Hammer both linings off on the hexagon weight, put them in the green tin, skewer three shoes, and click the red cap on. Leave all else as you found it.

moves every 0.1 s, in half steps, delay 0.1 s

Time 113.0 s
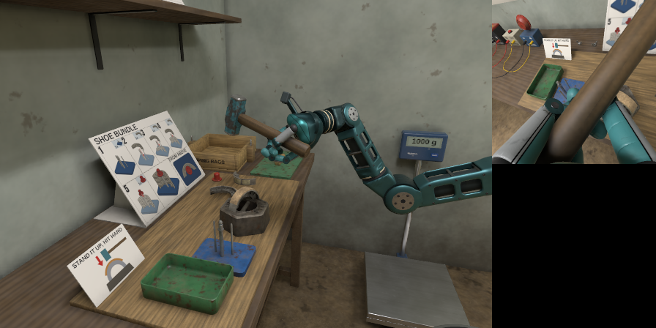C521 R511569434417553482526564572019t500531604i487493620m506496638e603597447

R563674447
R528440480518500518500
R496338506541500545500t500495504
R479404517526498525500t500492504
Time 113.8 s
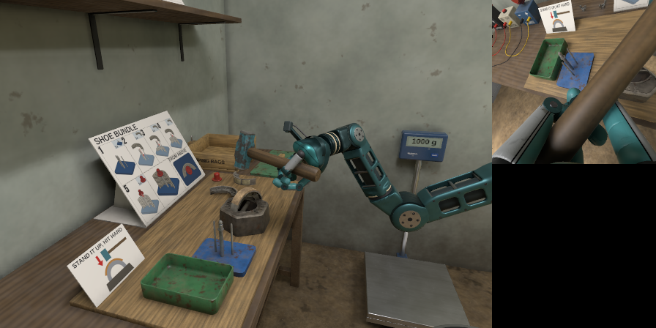C521 R516581429424560477533567566017t500527596i486492619m506496638e608608444

R508488498510500506500t500492512
hold
R502494499510500506500
hold
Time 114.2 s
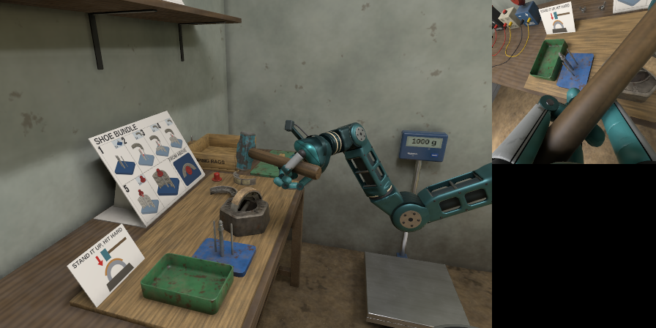C521 R517580428423560477533567567016t500524595i486492618m507496638e608609444

R506492499510500506500
hold
R504494500
R500474509513500509500
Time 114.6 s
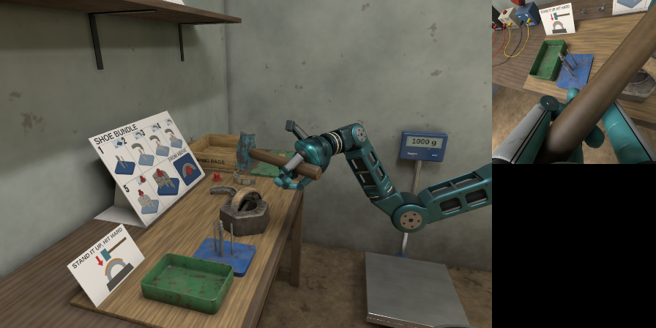C521 R517580428423559478532567567014t500523593i486492618m506496638e608609444

R493440523526500517500
R490408534534500524500
R490402538534498526500
R490404538534498524500
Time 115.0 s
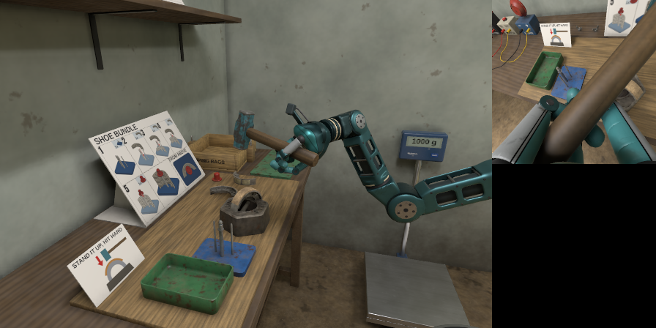C521 R514568434418555485526560576015t500523594i486492618m506496638e605602446

R488406539534500524500
R491424528529500519500
R500458513519500513500
R513530485500500496500
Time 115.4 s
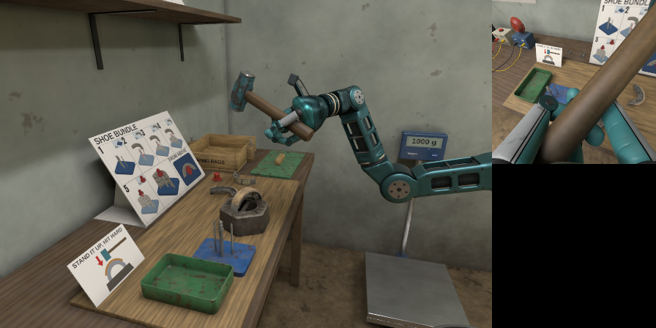C521 R511552441412546494519549585015t500524595i486492618m506496638e601590450

R531620454478500473500
R543712428456500446500
R543776415440502425500
R532674432
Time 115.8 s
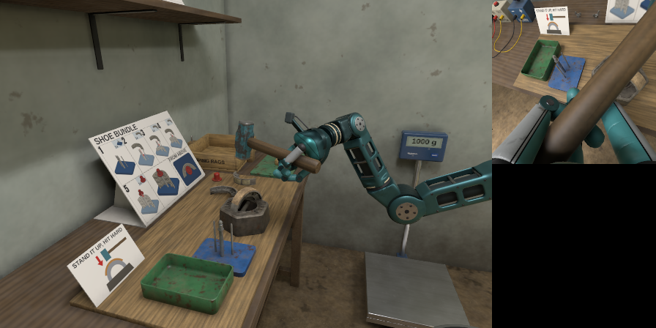C521 R518584430428566479535561571014t500523594i486492618m506496638e606604446

R509438473518500518500
R495336507536500543500t500505509
R494400525518498524500t500507511
R499480531507500505500t500509509i493496484
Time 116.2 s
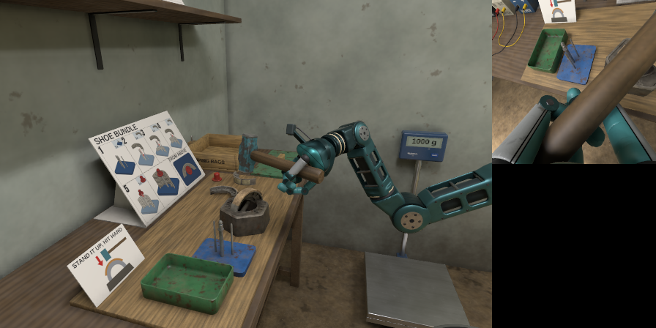C521 R519580425426564480534561572016t500525596i486492618m507496638e607608441

R500506518t500507511
Rt500505512
Rt500502515
Rt500499513
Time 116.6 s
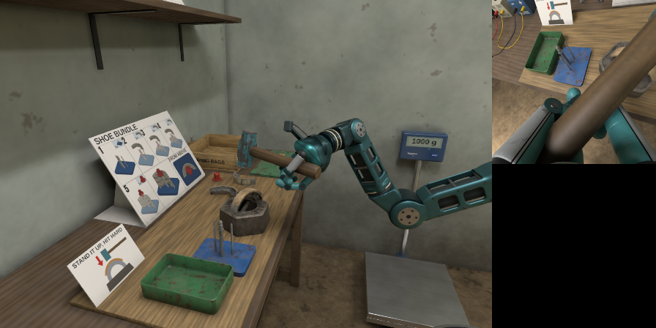C521 R518581428427565479535562571019t500531605i487493620m506496638e607606444

R513494509508502503500
R527502525510504497500
R545508538510506493500
R556510547511508490500
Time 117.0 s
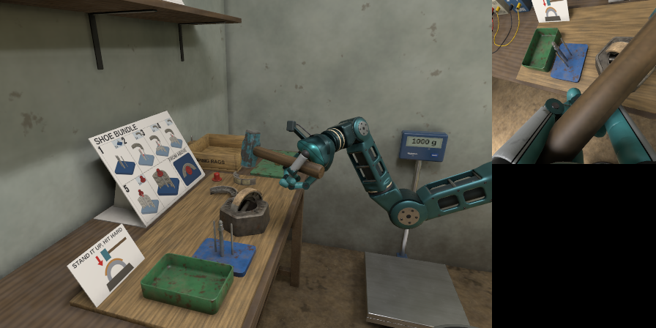C521 R522582431429568481538560571019t500532606i487493621m506497639e607607445

R560512551512510488500
R560516551511510486500
R555528545512508488500
R545544538511506490500
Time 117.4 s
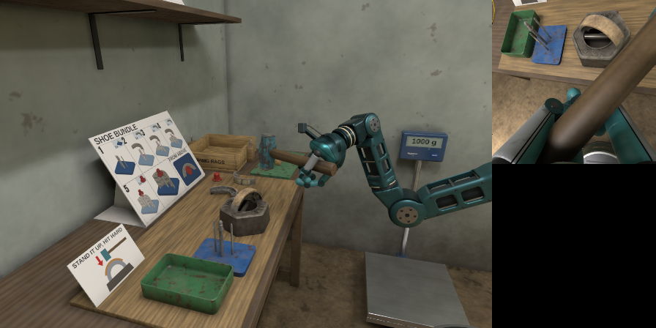C521 R534587442437576487550553569019t500532608i487493621m506497639e610609451

R533558526511506495500
R520568515
R512572506510500502500
R505574502511500504500
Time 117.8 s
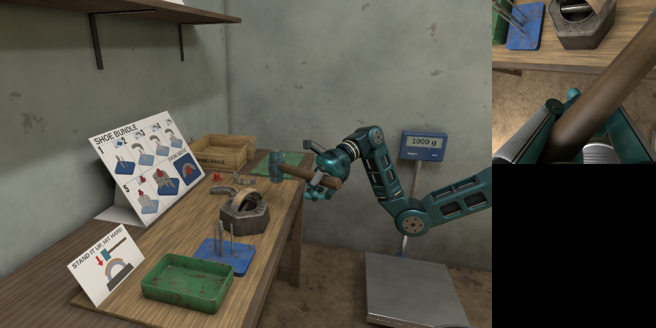C521 R540601447441580490555549568019t500531606i487493621m506497639e617618452

R504568498513500505500
R504554498
R504532498
R503510501
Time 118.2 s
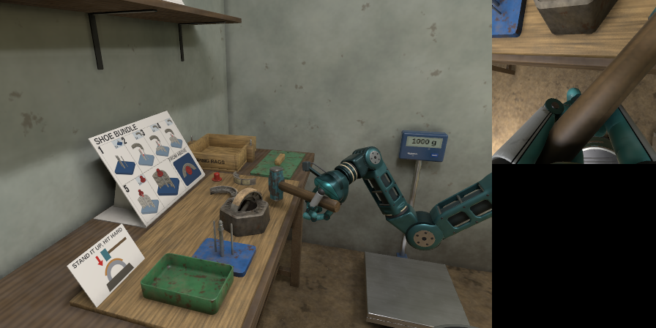C521 R540616447441580492555548569019t500532607i487493621m506497639e624627449

hold
hold
R504492498510500506500
R504492498
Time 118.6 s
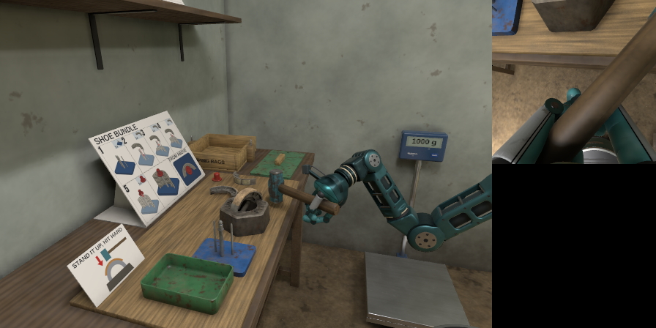C521 R540617447441580492555548569019t500532607i487493621m506497639e625628449

R504492500510500506500
hold
hold
R502510499512500503500
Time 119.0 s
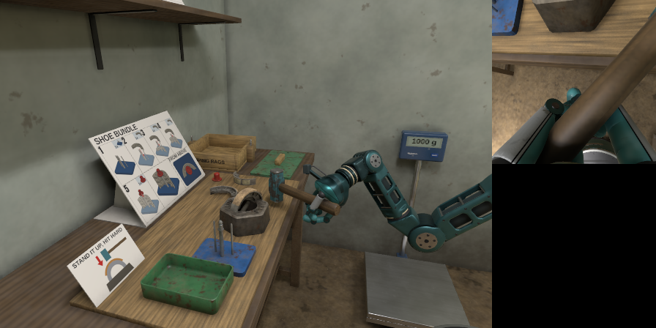C521 R540617447440580492555548569019t500532606i487493621m506497639e626629448

R503524501514500502500
R504528498
R503518501511502504500
R503506501
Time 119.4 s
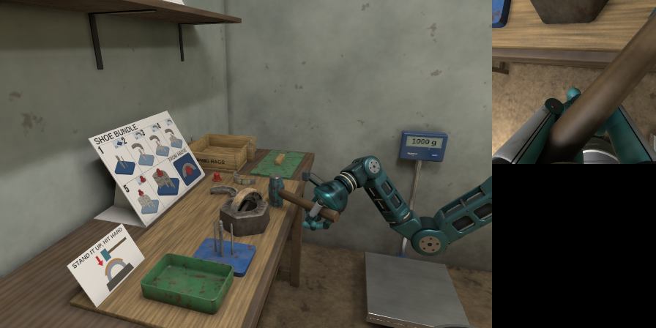C521 R540623447441581495555545570019t500532608i487493621m506497639e628630447

hold
hold
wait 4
R502496499
hold
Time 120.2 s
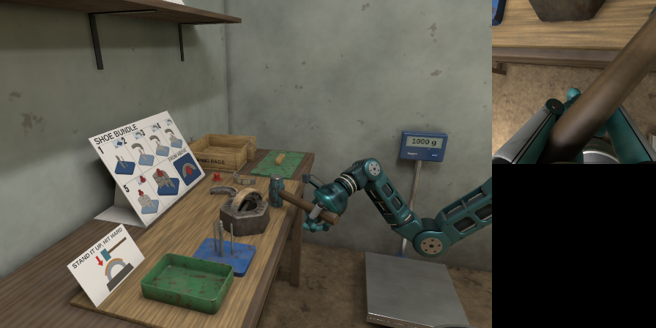C521 R540624448441581496556544570019t500532607i487493621m506497639e628631446

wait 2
Rt500489523i506504511m484509512
Rt500480531i512507515m486508509
R502494499t500481528i513507514m486508507
Rt500482522i515509513m488507503
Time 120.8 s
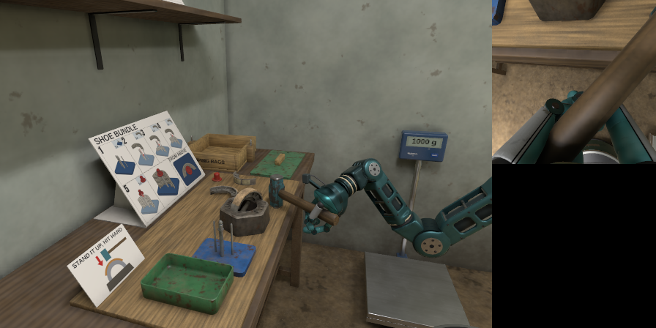C521 R540624447441581496556544570014t500530616i491495631m496502647e628631446

Rt500481519i516509511m488507502
Rt500482513i517510510m487507502
Rt500486506i518511508m486508502
R500508500493500495500t500484508i517510506m488507502
